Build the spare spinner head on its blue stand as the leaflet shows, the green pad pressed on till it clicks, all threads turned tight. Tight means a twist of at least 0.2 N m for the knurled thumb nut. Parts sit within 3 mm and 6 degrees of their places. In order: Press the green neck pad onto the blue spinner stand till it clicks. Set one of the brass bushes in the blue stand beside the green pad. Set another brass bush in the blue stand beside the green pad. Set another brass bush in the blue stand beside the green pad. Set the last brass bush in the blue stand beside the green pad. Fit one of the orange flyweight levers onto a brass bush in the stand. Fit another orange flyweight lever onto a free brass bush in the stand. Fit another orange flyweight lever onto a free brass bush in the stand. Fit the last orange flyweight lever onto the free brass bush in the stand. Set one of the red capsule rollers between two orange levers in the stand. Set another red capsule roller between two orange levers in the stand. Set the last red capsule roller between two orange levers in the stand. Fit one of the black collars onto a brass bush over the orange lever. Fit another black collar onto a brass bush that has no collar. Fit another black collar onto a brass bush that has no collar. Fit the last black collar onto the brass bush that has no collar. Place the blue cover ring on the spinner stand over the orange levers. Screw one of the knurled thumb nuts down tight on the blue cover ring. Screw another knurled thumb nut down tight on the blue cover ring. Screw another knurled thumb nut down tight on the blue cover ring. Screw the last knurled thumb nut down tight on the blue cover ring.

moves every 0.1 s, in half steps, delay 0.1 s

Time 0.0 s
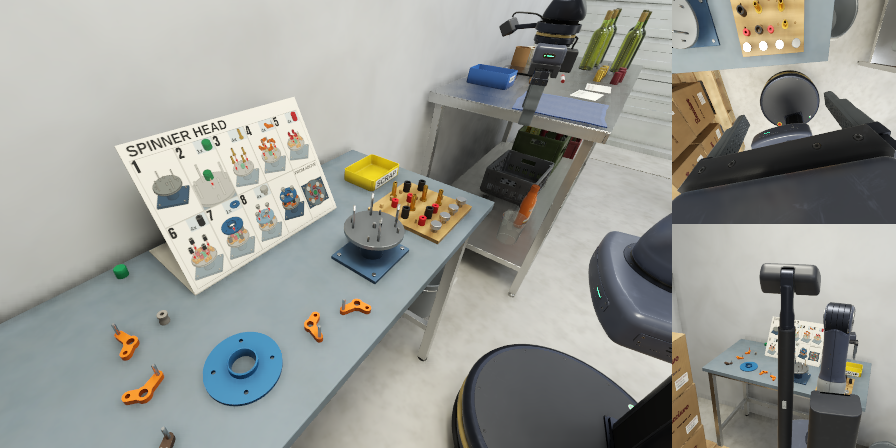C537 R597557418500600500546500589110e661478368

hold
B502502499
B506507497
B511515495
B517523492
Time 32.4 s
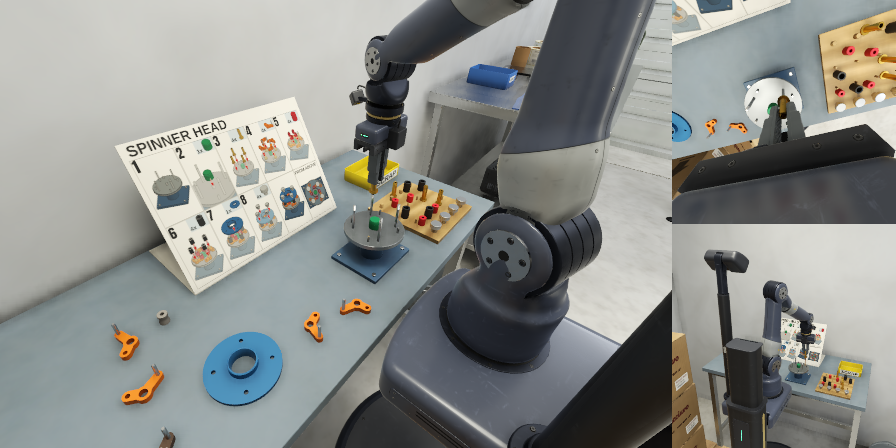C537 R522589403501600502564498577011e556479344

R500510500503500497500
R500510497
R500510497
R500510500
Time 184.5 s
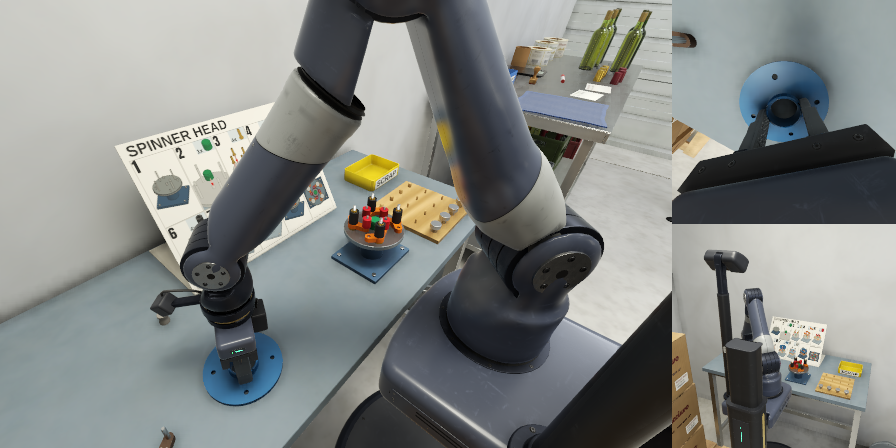C537 R466629323500600500466500594046e508497327

hold
hold
R504478505
R508454509500502500500
R522434523500504500500
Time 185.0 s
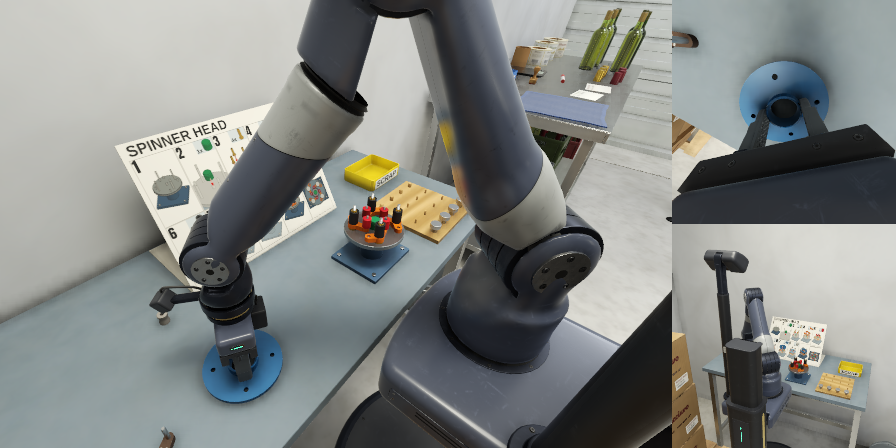C537 R466624324500600500466500594046e512494328

R535430539500504500500
R546436555500506500500
R554446564500506500500
R559456570502506499500
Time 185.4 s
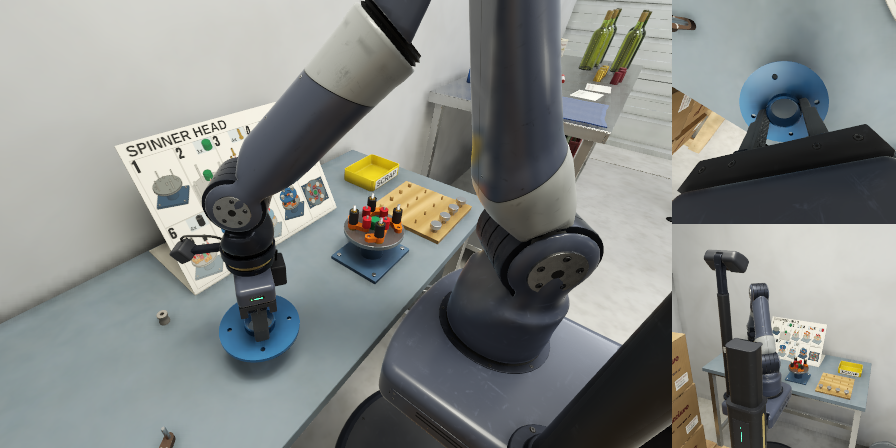C537 R475611335500600499470500595046e528485333

R562462573502506499500
R563466575500506500500
R563466575500506500500
R562466576502506499500
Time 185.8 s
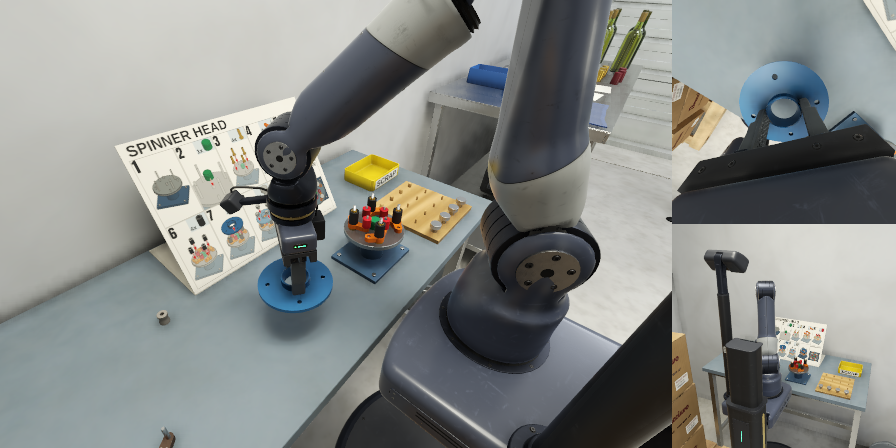C537 R489603351499600499474501597046e543480337

R562466576502506499500
R562466576502506499500
R562466576502506499500
R562466576502506499500
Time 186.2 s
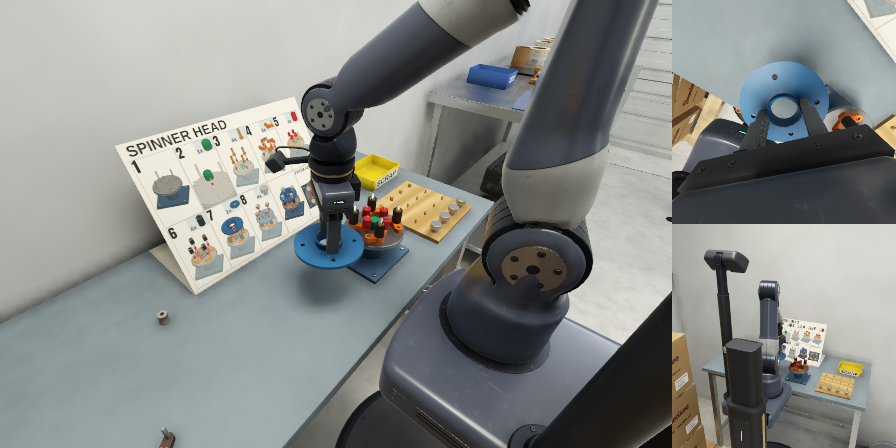C537 R502596367500600499479501598046e555478337

R562466576502508499500
R563468578502508499500
R562474576502506499500
R555486569502504499500
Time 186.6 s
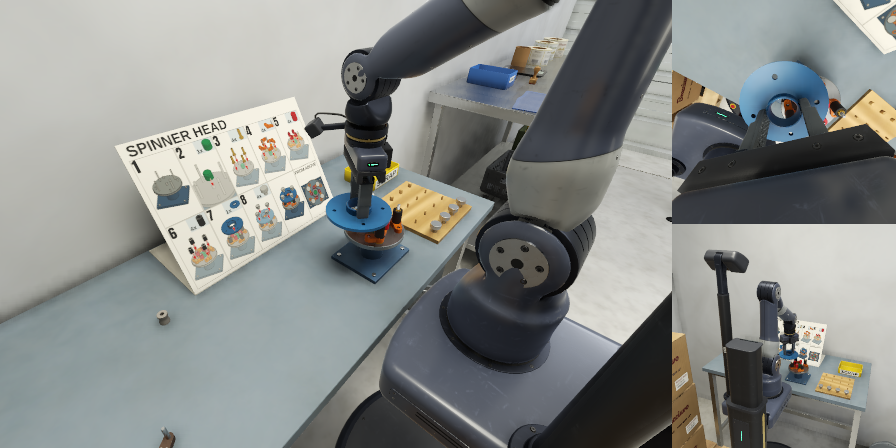C537 R516589382500600499484501599046e561478335

R547498559502504499500
R532516541
R518526524500502500500
R506518510
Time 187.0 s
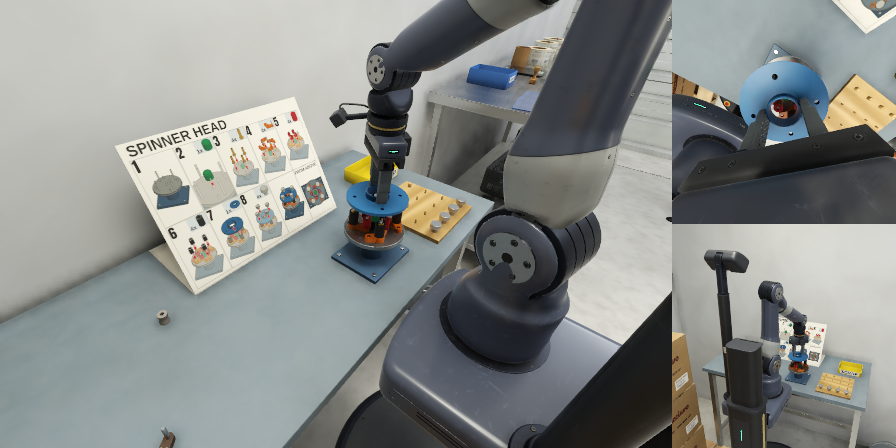C537 R523592391500600500486500599046e559478338

hold
hold
hold
R500504500
R500508500
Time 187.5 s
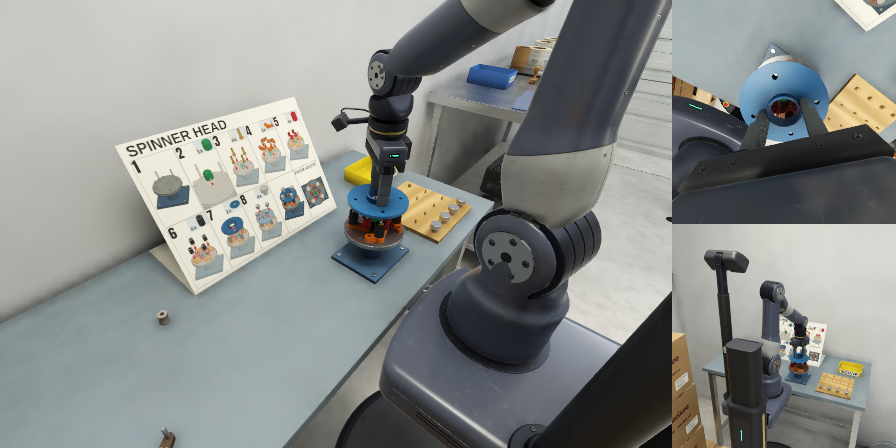C537 R523593392500600500486500599046e558478339

R500510500
R500508500
R501508502
R501508502
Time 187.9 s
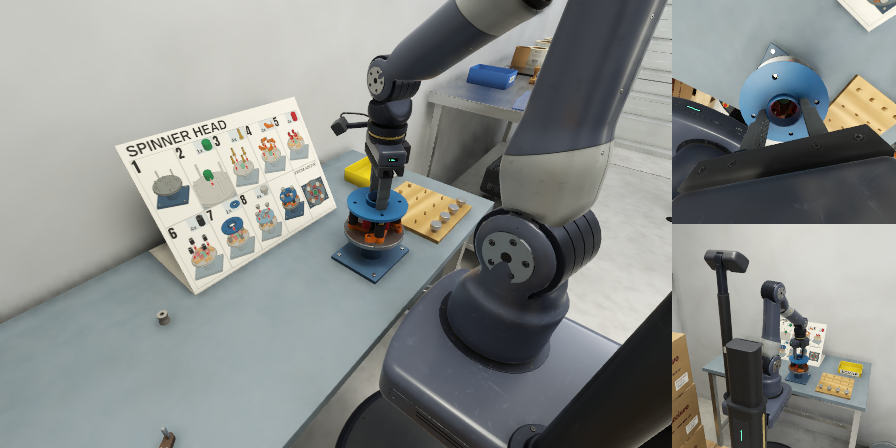C537 R523595392500600500486500599046e557478341

R502508499
R502508499
R500508500
R501508502
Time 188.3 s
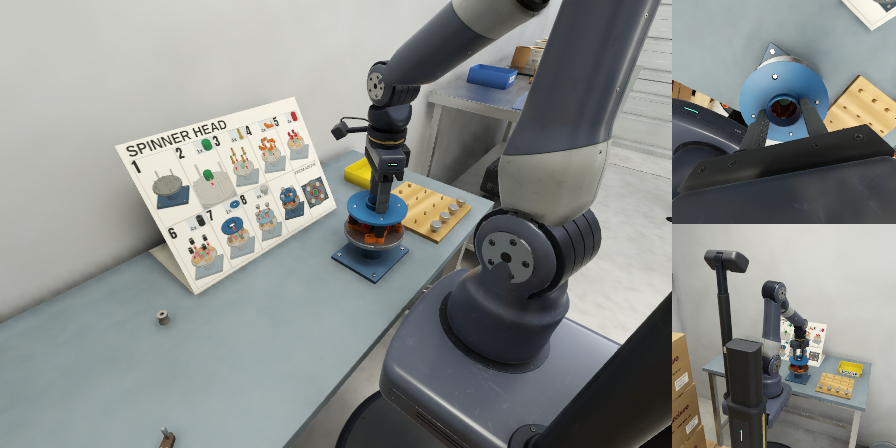C537 R523597392500600500486500599046e557478342

hold
hold
R500500500502500499510
R500500500502502499508
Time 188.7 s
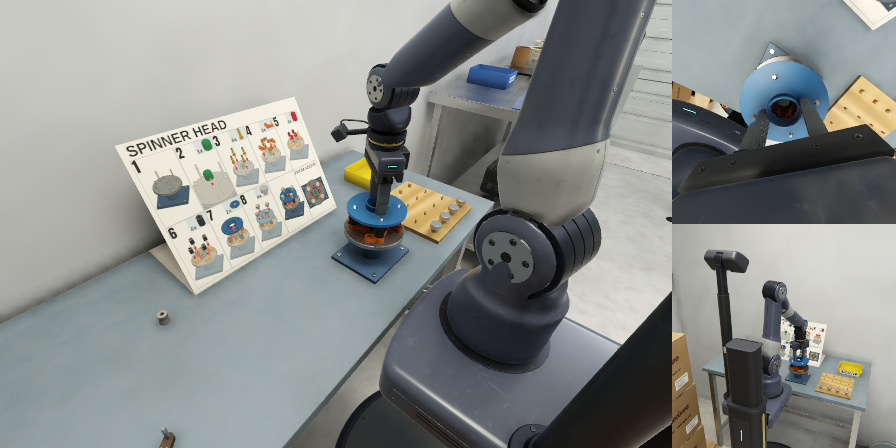C537 R523597392500600500486500599048e556479343

hold
hold
R503496500498498501500
R504478502498496501500
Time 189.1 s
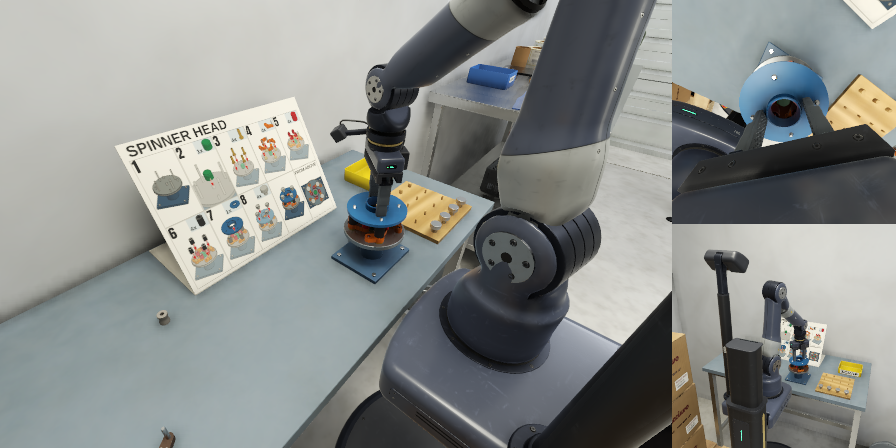C537 R523597392500600500486500599054e556479343

R512462505500494500500
R540474519500490500500
R568500534500488500481
R582522541500486500500
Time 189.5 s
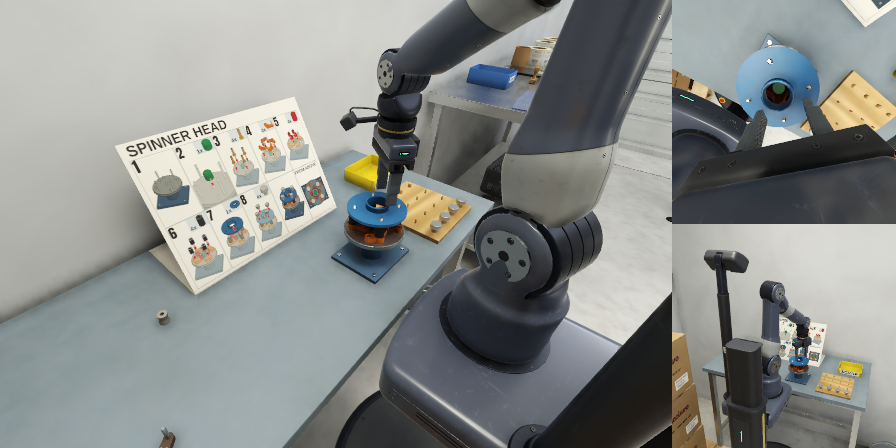C537 R531593396500600499480500598052e560478340

R586532543500484500500
R589540543502484499500
R584544541502484499500
R579550538502484499500
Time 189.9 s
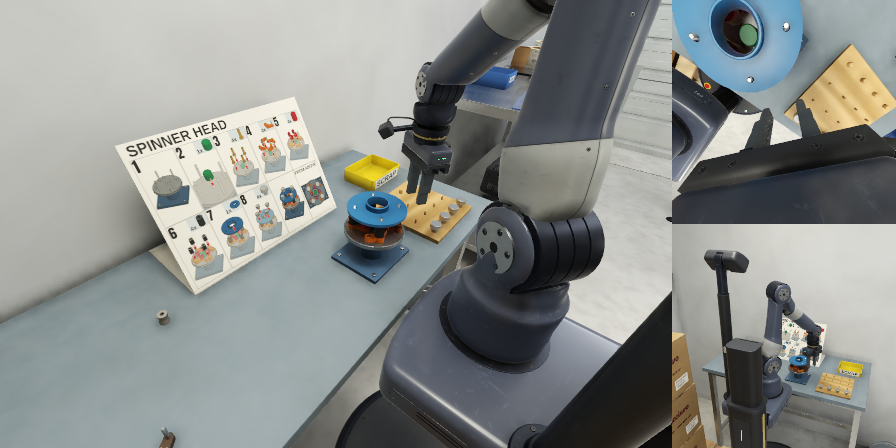C537 R550601404499600499468500595035e560479349

R572556536502484499500
R560564531502486499500
R542564522502488499500
R523554512502490499500
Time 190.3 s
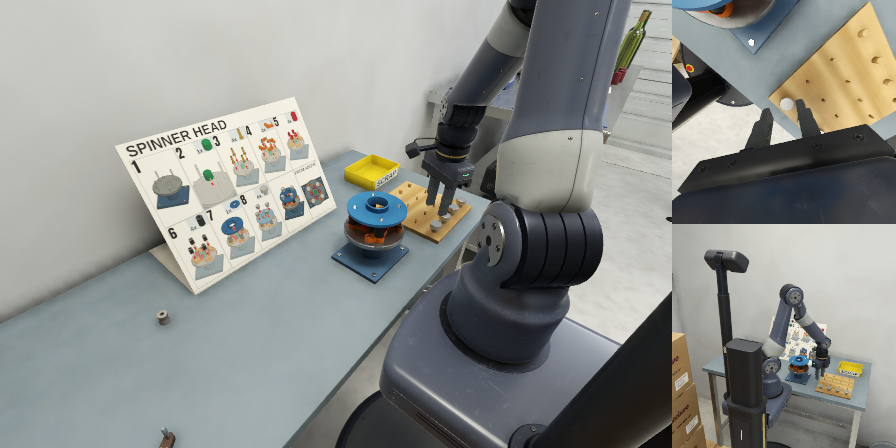C537 R562614411499600500459500591035e563484365

R511540504
R503522500
hold
hold
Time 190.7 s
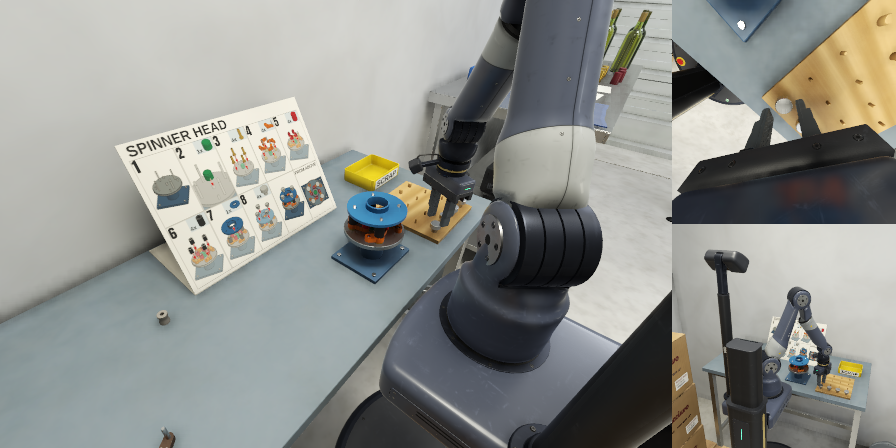C537 R564620411499600500457500590035e564487371

hold
hold
R500510500
R500522500
R500522500
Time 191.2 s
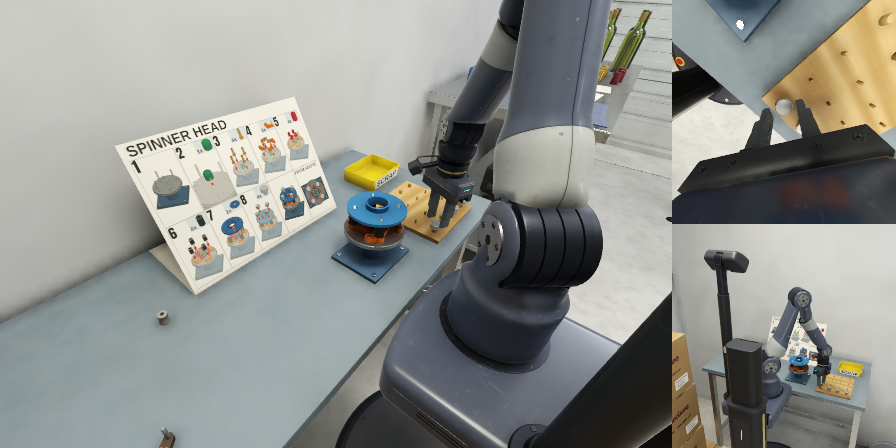C537 R564622411500600500457500590035e564488373

R500516497499500498500
hold
R500502500
hold
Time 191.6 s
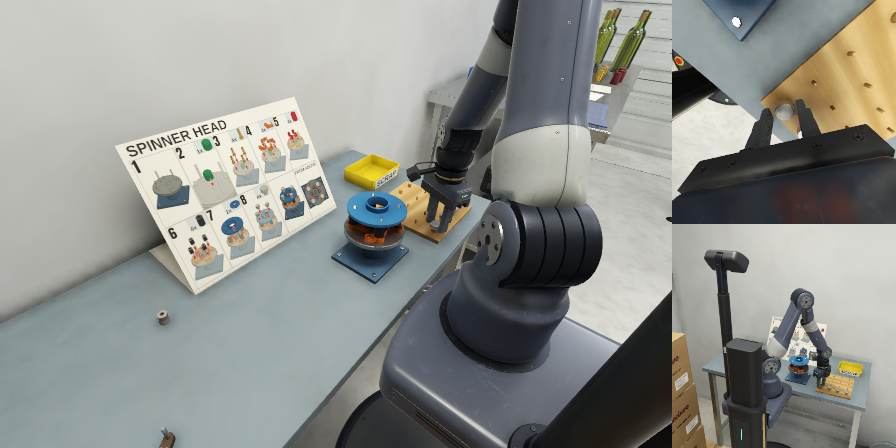C537 R564624411500600500457501590035e564489375

R500500500500500500465
hold
hold
hold
R500500500
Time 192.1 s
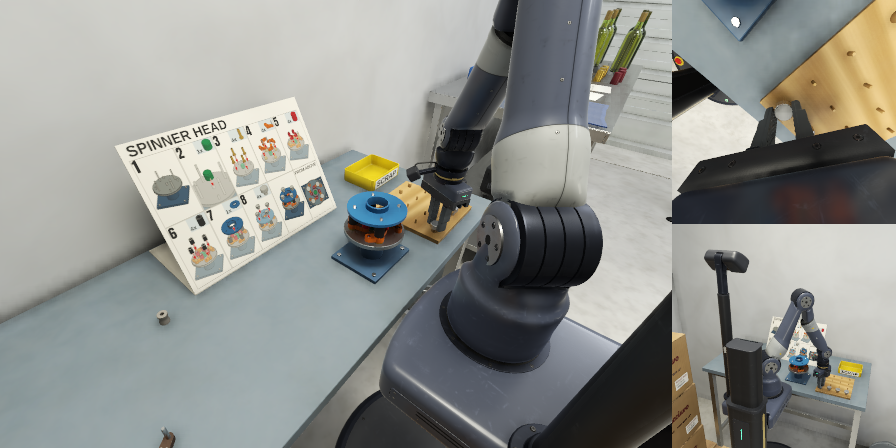C537 R564624411500600499457501590024e564489375

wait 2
R499476498500488500500
R496450495500472500500
R481430487500450500500
R464420476500432500500
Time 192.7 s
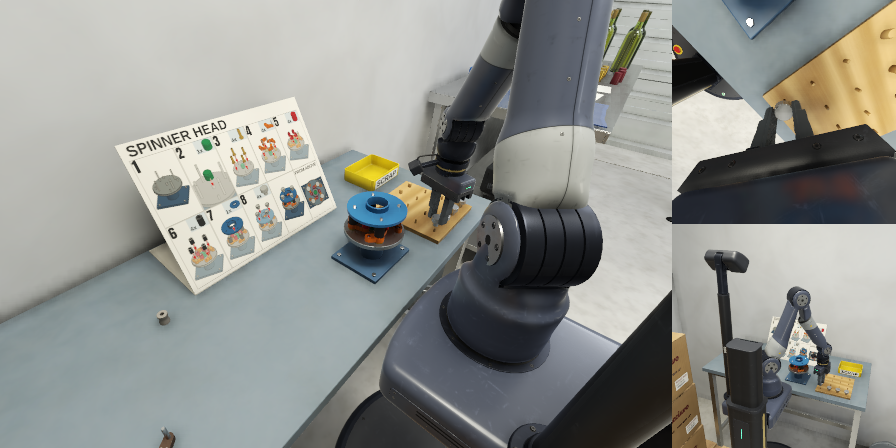C537 R562615410500600500439501579024e563484366

R448422466501424502500
R437428459500422503500
R434436456498422501500
R430438454498422501500
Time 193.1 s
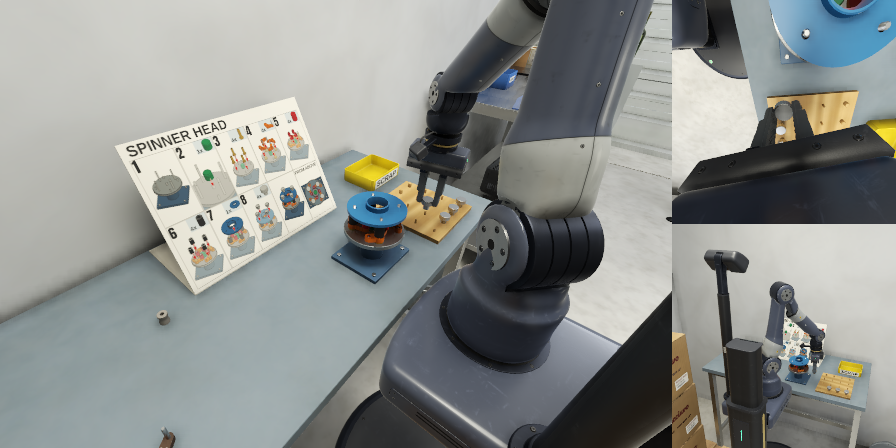C537 R549599402500600500405500533024e561479346

R434446456498428501500
R442460462498440501500
R456482472500458503500
R469502482500472503500
